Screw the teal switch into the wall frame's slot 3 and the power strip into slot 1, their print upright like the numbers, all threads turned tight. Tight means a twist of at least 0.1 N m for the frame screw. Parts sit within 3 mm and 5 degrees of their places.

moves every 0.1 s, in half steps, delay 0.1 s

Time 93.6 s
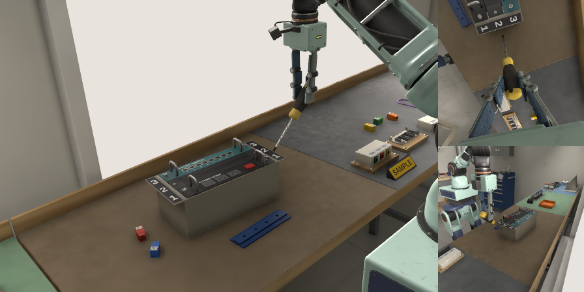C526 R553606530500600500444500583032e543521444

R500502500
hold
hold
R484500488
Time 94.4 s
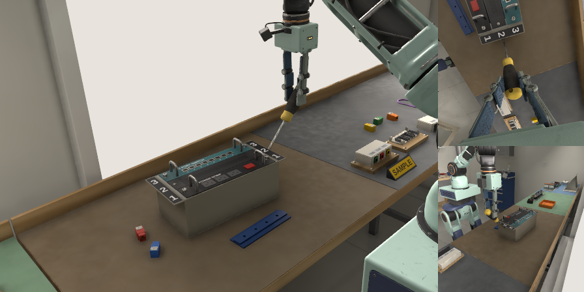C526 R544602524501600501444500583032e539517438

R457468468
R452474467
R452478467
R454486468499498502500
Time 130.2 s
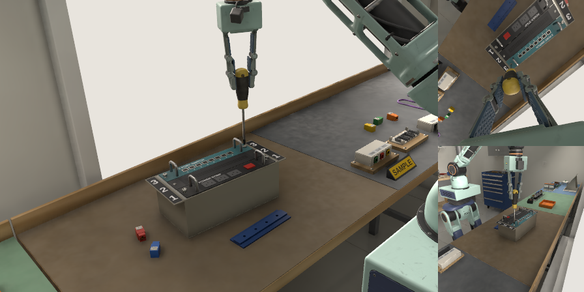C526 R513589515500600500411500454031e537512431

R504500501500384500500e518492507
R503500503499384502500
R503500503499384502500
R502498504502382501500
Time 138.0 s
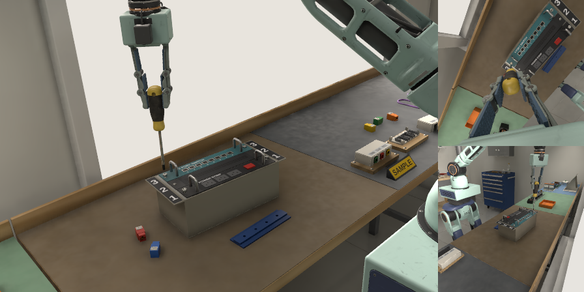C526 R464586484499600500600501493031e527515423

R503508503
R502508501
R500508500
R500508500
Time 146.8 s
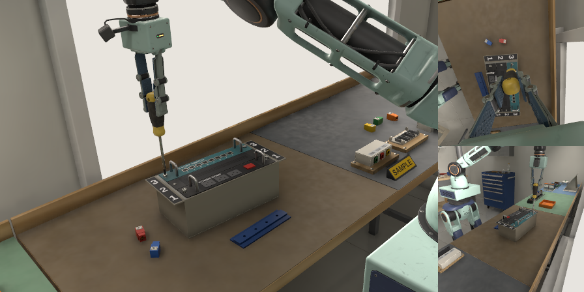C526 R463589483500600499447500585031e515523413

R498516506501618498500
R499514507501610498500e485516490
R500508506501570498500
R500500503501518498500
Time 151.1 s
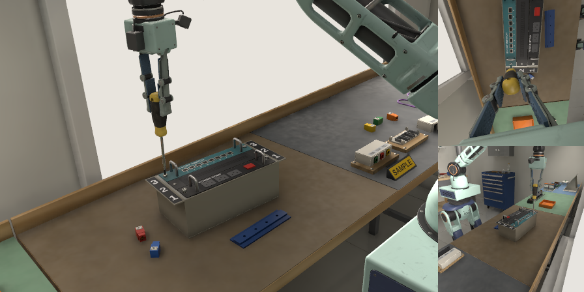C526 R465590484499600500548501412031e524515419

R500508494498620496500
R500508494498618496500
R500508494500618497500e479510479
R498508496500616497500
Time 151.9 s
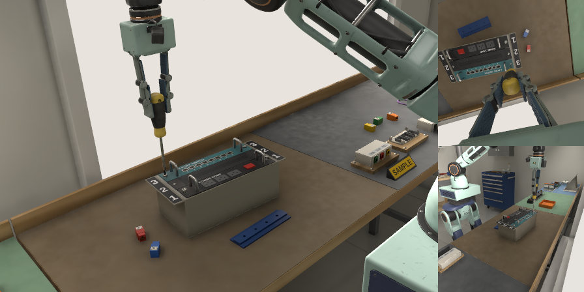C526 R464590482499600500409500459031e519518413

R494508500498618499500e481520491
R494508500498618496500
R494508500500618497500
R496508502500618497500
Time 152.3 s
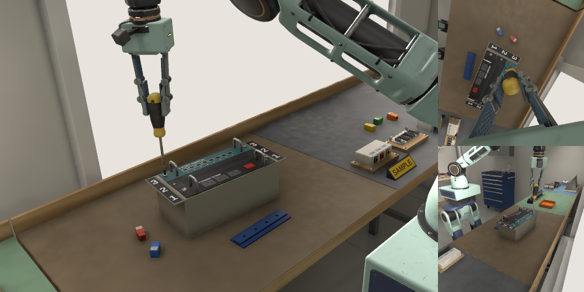C526 R463590483500600500411500545031e516522412

R497510503498618499500
R499510504498618499500
R499510504500618497500e485522493
R497508503500608497500
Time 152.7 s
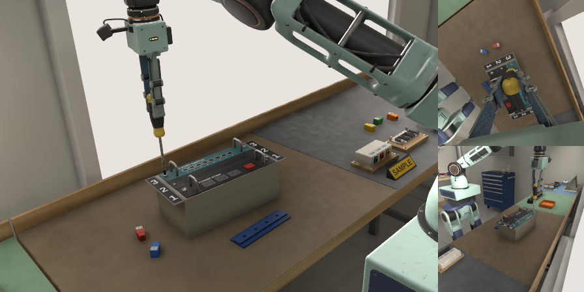C526 R463590484499600500488500599031e514525412

R499502502500568497500
R500494500501516498500
R500492497500456500500
R500494497500410500500
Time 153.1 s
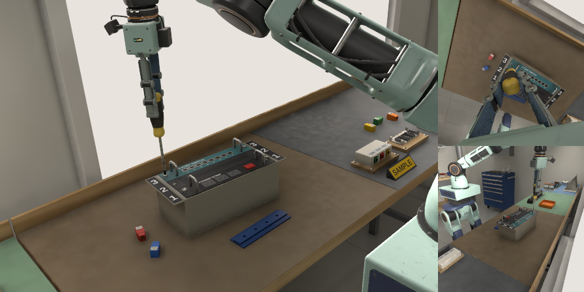C526 R463589484500600500511500599031e513525412

R500498497502390501500
R500500494500384503500
R502498494499382502500e510488498
R503498497500384500500
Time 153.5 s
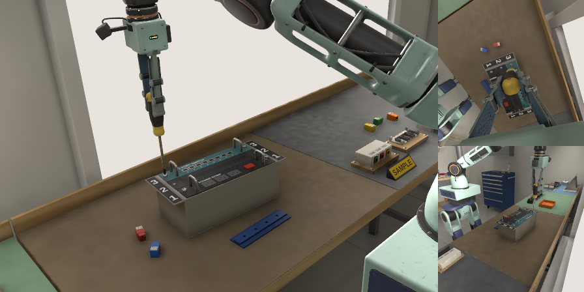C526 R463589483500600500426500568031e515522412

R504498498500384500500
R504498498500384500500
R506500500499386502500
R504500498499386502500e510488504
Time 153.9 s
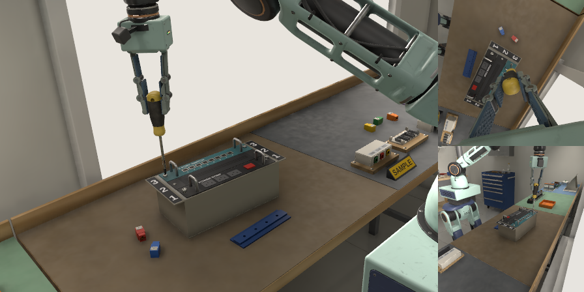C526 R464589482500600500401500487031e518519413

R504500501502384501500
R502498501502384501500
R503498503500384500500
R505500504500384500500
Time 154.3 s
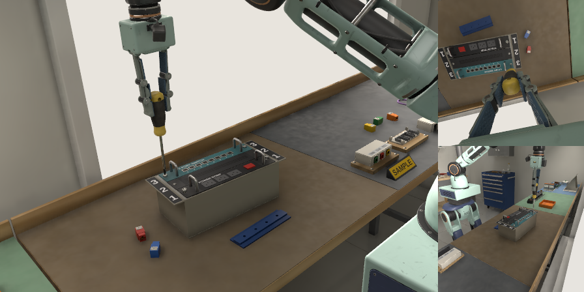C526 R464589483500600500447500415031e521517415

R502500504499384502500
R502498504500384503500e511496512
R500498506500382503500
R499500504502382501500
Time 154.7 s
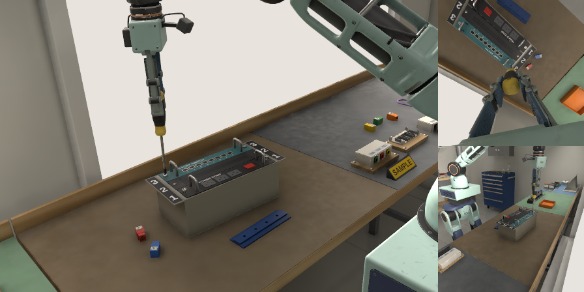C526 R465589484500600500520500402031e524516418

R499500504502384501500
R497500503500384500500
R497498503500384500500
R496500502500392500500e505502510
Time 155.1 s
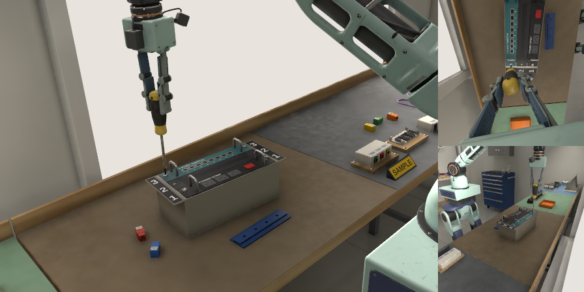C526 R464589484500600500593500464031e526516422

R497500500500434503500
R500500500502476501500
R502498501500496500500
R500498500
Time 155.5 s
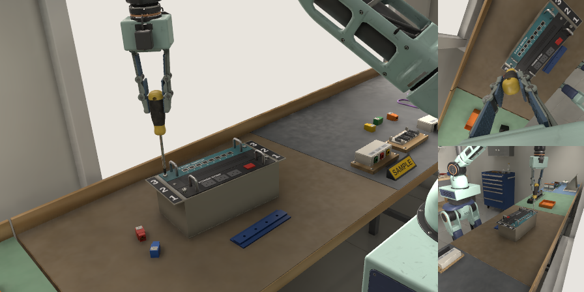C526 R464589484500600500600500493031e526516423

hold
hold
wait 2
R498500499
hold
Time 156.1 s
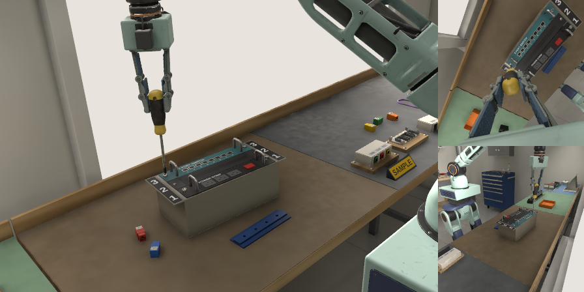C526 R464589484500600500600500493031e526516423

hold
hold
R502506501
R502514501500508500500
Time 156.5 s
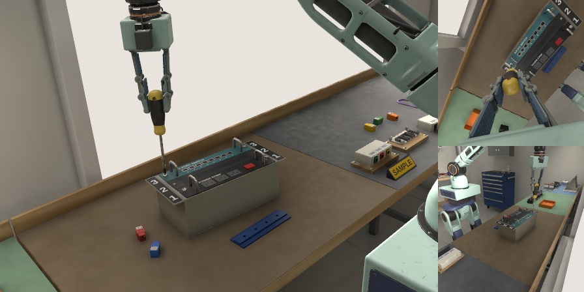C526 R464589484500600500600500493031e526516423

R503512500500548500500
R504506498500592497500
R503506497500612497500
R503506497500616497500
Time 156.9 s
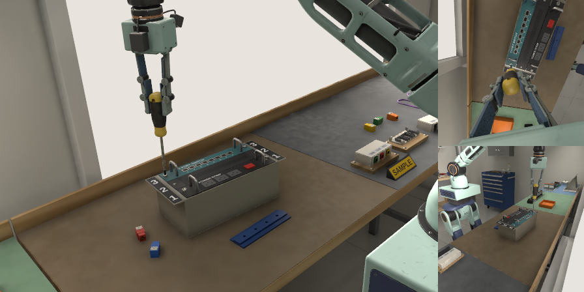C526 R465590484499600500574501432031e525515421

R501506496500618497500e483506480
R501506496500618497500
R500506494500618497500
R500506494500618497500
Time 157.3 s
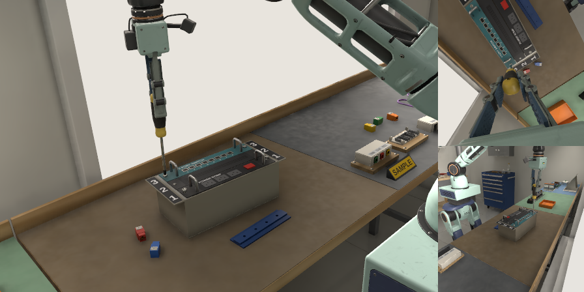C526 R465590483499600500494500400031e523515417

R498508496498618499500
R498508496498618499500e479514485
R495508496498618499500
R494508495498616496500
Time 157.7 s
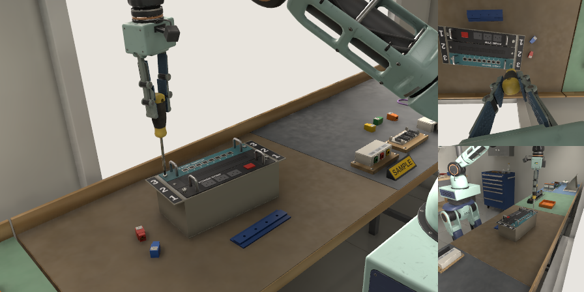C526 R464590482499600500420500441031e520517414

R494508498498618496500
R496508499498618499500
R496508499498618499500
R496508499498618499500e481520491
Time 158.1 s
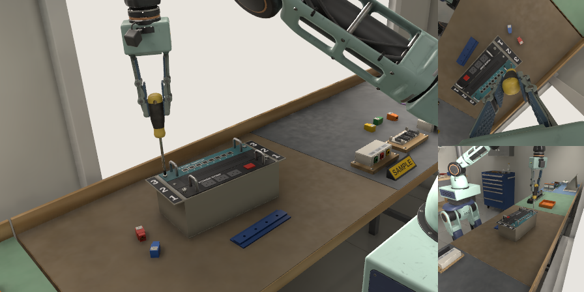C526 R463590482499600500403499524031e517520412

R494508500498618499500
R496508502500618497500
R496508502500618497500
R497508503498616499500
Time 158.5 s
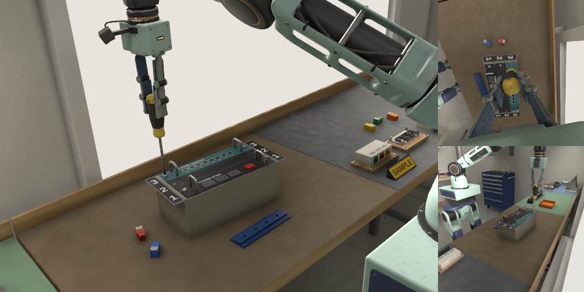C526 R463590483500600500457500590031e514524412

R499508504498616499500
R499508504500610497500e487520497
R499500502500570497500e491516495
R498494499501518498500
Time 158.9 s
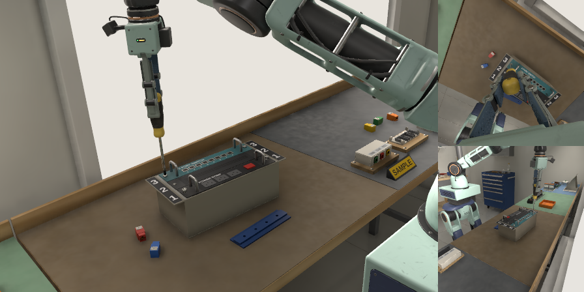C526 R462590484500600500518500598031e512527412

R500492497500456500500
R501494496500408500500
R500498497500388503500
R501498496500386503500
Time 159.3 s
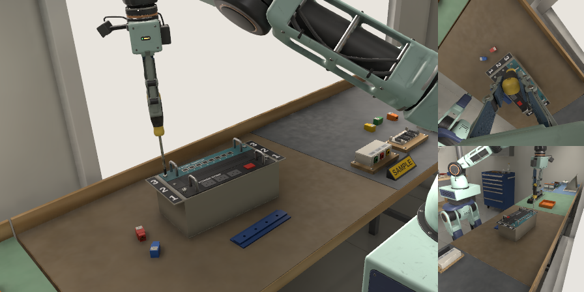C526 R462589483500600500453500588031e514524412

R504498495500384500500
R503498497500384500500e507492501
R503500497500382500500
R503500497499384502500
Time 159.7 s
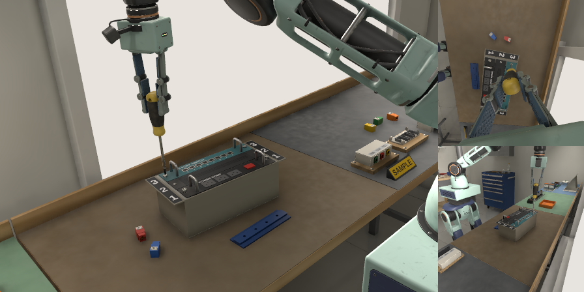C526 R463589482500600500405500530031e516521412

R506498500499384502500
R506498502502384501500
R504500501502384501500
R503500500500384500500e509492508
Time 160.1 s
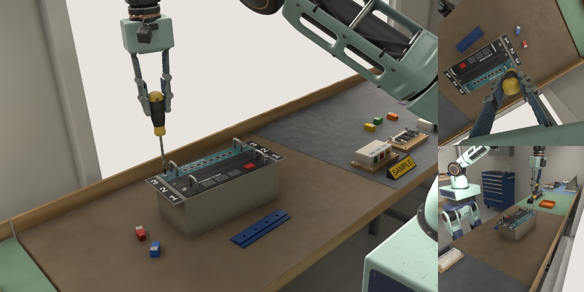C526 R464589482500600500416500446031e519518414

R503500503500384500500
R505500504500384500500
R503498505499382502500
R500498506500384503500e511496512
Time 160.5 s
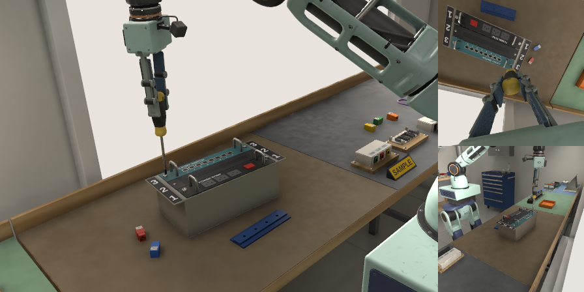C526 R465589483500600500488500401031e522516417

R499498504500384503500
R499498502502384501500
R499498504502384501500
R499500504500386500500
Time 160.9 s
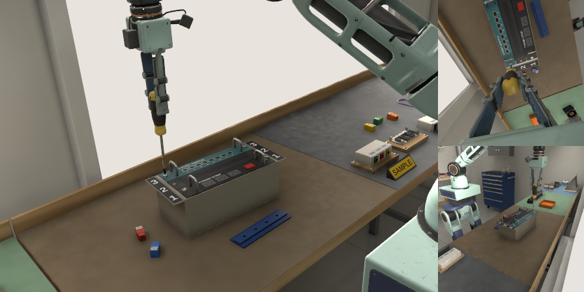C526 R464589484500600500576500435031e525515420

R496500502500386500500
R496500502502392501500
R499500502500432503500
R500500500
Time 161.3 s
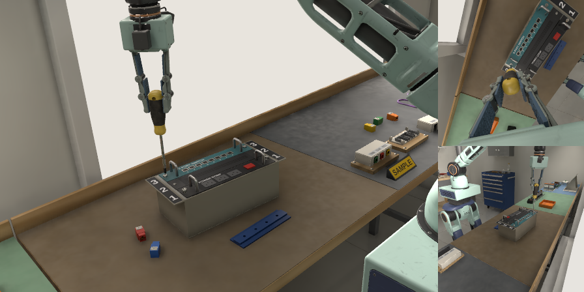C526 R464589484500600500600500492031e527515423

R500500500500496500500
hold
hold
R500506500
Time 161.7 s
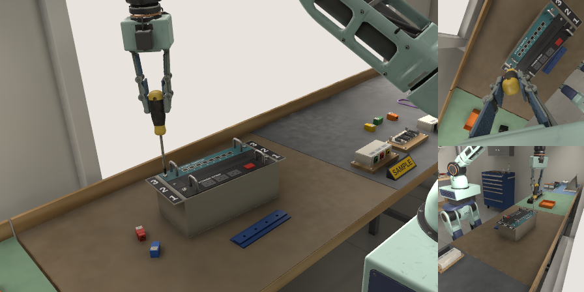C526 R464589484500600500600500493031e527515423

R500512500500508500500e491504495
R501512498498548499500
R504506498500592497500
R503506497500614497500
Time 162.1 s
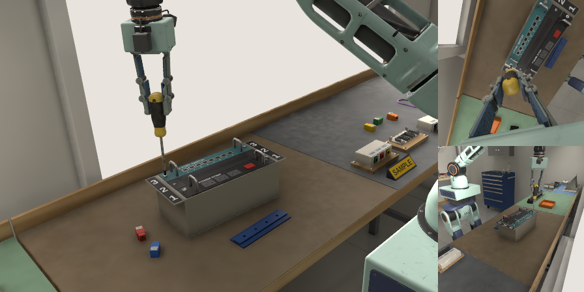C526 R464590484499600500591501459031e525516421

R503506497500618497500
R501506496500618497500
R502506494500616497500e483504480
R501506496500618497500
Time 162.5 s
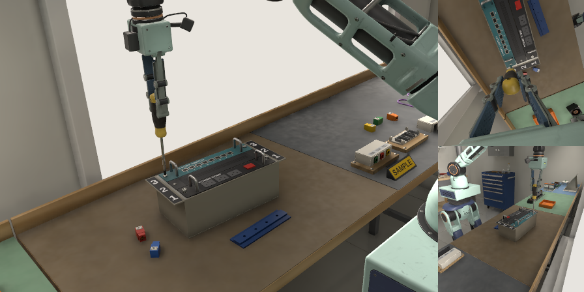C526 R465590484499600500527500404031e523516417

R500506494500618497500
R498508496498618499500
R498508496498618499500
R495508496498618499500e481516486
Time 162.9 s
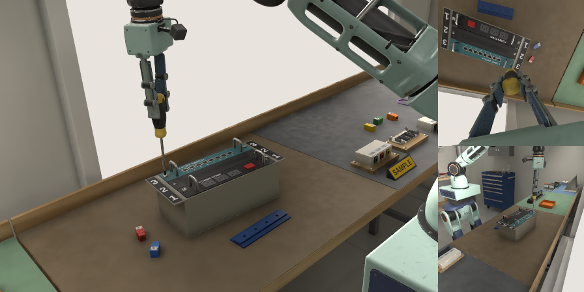C526 R465590483499600500435499424031e520517415

R495508496500618497500
R494508498500618497500
R496508499498616499500
R494508500498618499500
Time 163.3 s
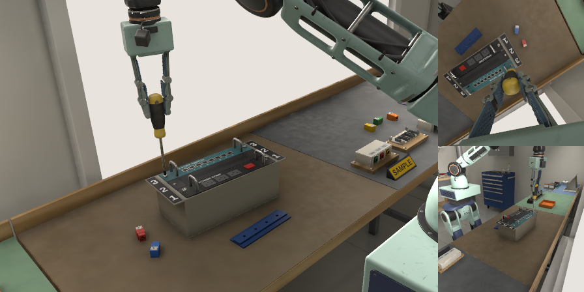C526 R464590482500600500400500491031e517520412

R494508500500618497500e484520491
R494508500500618497500e482522490
R496508502498618499500
R497508503500618500500
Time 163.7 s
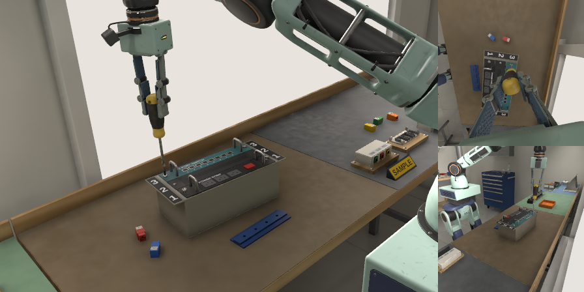C526 R463590483500600500430500571031e514524412

R497508503500618497500
R497508503500620497500
R499508504498610499500
R502500501500568500500e491510495
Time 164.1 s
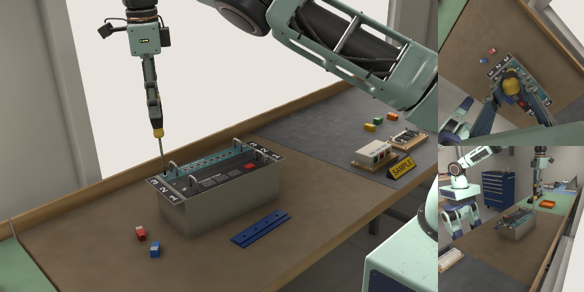C526 R463590484500600500514501599031e513526412

R500494500500518500500
R500492497501456498500
R501494496500408500500
R501498496499388502500
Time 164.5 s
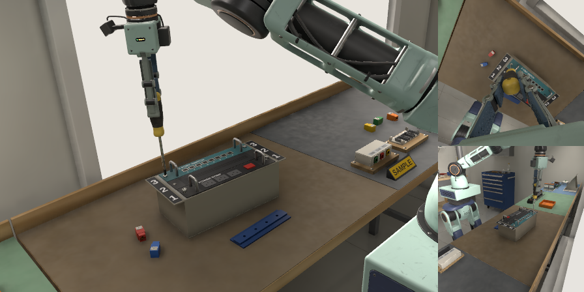C526 R462589483500600500472500596031e513526412

R500500497500384503500
R501500496500384503500
R504498495500384500500e507488498
R504498498500386500500
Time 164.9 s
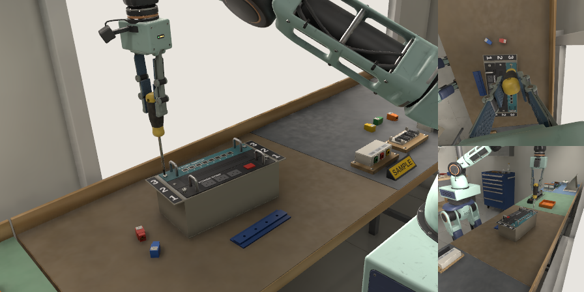C526 R463589482500600500409500541031e515522412

R504500498500384500500
R504498498499382502500
R506498500499384502500
R504498501502384501500e510488504
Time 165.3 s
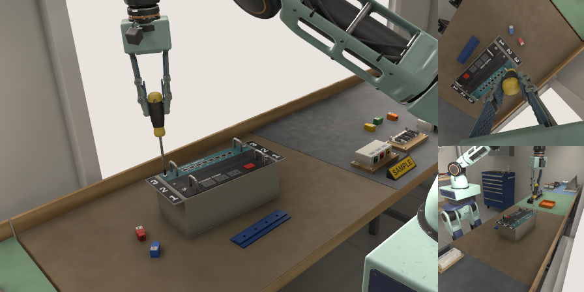C526 R464589482500600499406500466031e518519413

R504500501502384501500
R502500501500382500500
R503498505500384500500
R503500505499386502500
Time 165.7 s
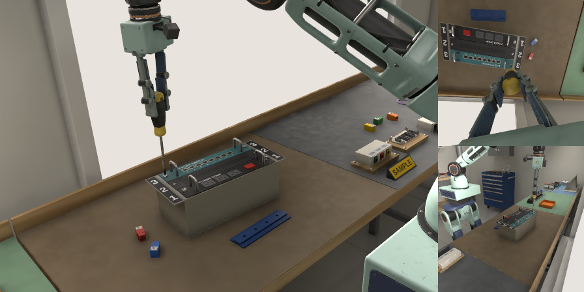C526 R465589483500600500477500403031e521517416

R502498504500384503500e511494509
R499498504500382503500
R497500503502382501500
R499500504502384501500
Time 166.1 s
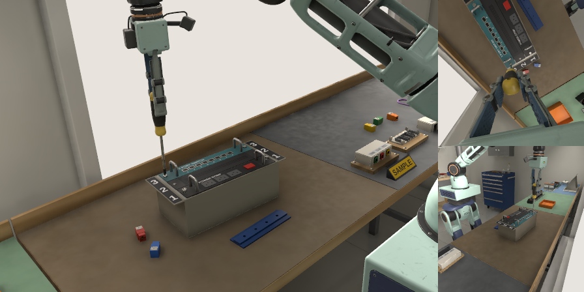C526 R464589484500600500552500414031e523516418

R499500504500384500500
R497498503500384500500
R496500502502392501500
R497498500500434503500
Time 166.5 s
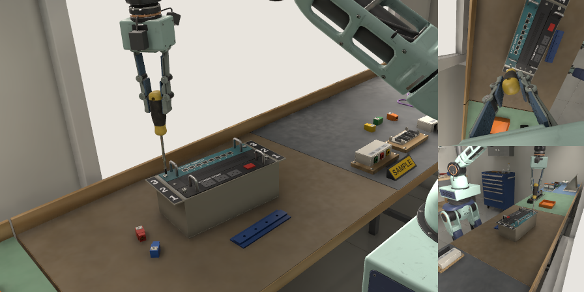C526 R464589484500600500599500489031e526516422

R500500500499476502500
hold
R500500500
R500500500
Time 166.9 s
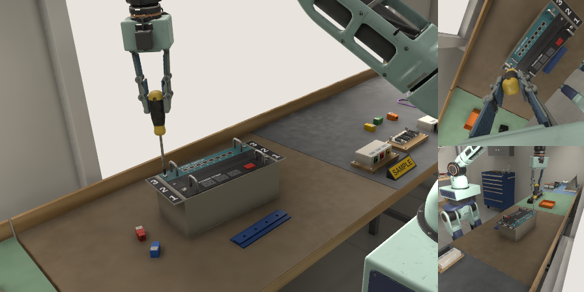C526 R464589485499600500600500493031e526516423

R500508500
R503514500501508498500
R504510498501548498500e489498488
R504506498498592499500e486502483
